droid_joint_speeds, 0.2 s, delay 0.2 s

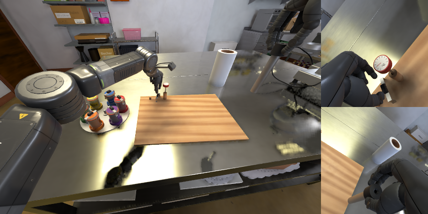R joints 139 53 -78 87 -90 103 -146, 494 -310 344, 0 0 -100, 100 0 0, 23, tips 15 28 124, 24 64 125, 7 67 126, -10 43 56, -22 42 51. L joints 113 6 -101 47 89 -58 28, 721 11 78, -1 0 -100, -96 29 1, 17, tips 15 -24 124, 15 -70 126, 7 -43 74, -10 -40 66, -21 -39 59. Torso joints 175. Base. Head 0 30. Camera 174 -2 414, 76 0 -65, 0 -100 0

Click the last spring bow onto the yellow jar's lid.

[0.00, 0.00, 0.00, 0.00, 0.00, 0.00, 0.00, 0.92, 0.000, 0.000, 0.000, 0.000, 0.000, 0.000, 0.000, 0.000, 0.000, 0.000, 0.000, 0.000, 0.000, 0.000, 0.000, -0.08, 0.02, -0.02, 0.04, -0.07, 0.07, 0.05, 0.82, 0.000, 0.000, 0.000, 0.000, 0.000, 0.000, 0.000, 0.000, 0.000, 0.000, 0.000, 0.000, 0.000, 0.000, 0.000, 0.000, 0.000, 0.000, 0.00, 0.00, 0.00]
